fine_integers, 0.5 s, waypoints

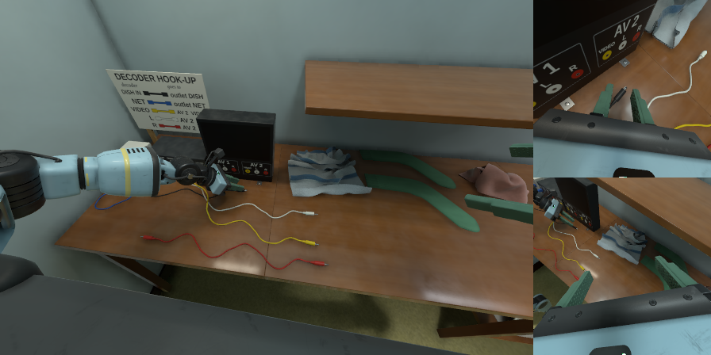R 407 -308 365, 69 40 -60, 68 -65 34, 110. L 594 186 47, 44 -55 -71, -78 -63 0, 32. Base. Head 9 47. Camera 167 12 564, 68 10 -73, 15 -99 0
40742,-30793,36498,-24584,-12902,-13861,11000,59381,18581,4699,23713,-11359,9798,3179,0,0,0,1510,8186

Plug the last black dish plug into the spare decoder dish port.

40733,-30792,36505,-24578,-12907,-13867,11000,59510,18557,4121,23644,-11431,9796,3179,5,1,-2,1505,8186
